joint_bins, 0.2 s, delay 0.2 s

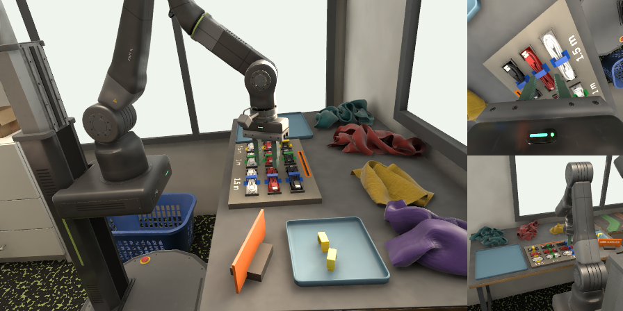R joints 6 38 92 0 50 112, 519 -116 76, 0 0 -100, -88 47 0, 37. Torso joints 422. Base. Camera 510 -841 433, -10 90 -41, 99 6 -11

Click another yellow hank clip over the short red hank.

141 137 111 128 136 144 86 128 128 128 128
